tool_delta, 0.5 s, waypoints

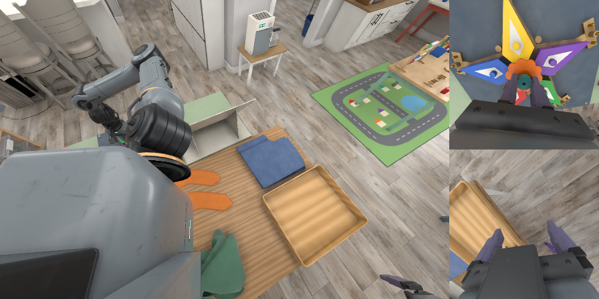R 478 559 -188, 14 99 3, 5 2 -100, 94. L -508 694 414, 0 100 0, -100 0 -8, 28. Base. Head 86 63. Camera 781, 0 89 45, 100 0 0

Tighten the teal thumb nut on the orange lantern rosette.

R500500500 L500500500500500539472
